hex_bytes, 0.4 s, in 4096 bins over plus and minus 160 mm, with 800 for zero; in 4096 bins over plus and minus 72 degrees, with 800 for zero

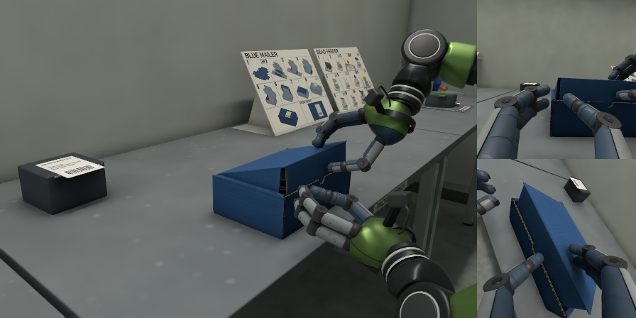R 167 205 689, -81 58 11, -31 -57 76, 42, tips 0 -28 145, 12 27 146, -12 33 147. L 112 230 544, -70 -29 66, 68 4 74, 19, tips 0 19 145, 12 -18 147, -12 -18 146. Base. Camera 317, 0 30 95, 100 -1 0

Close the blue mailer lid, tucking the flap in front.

75571F8758187F98167EB80078180180087D8018008827F4800800800800800800D84800800800800800800800800800800800800
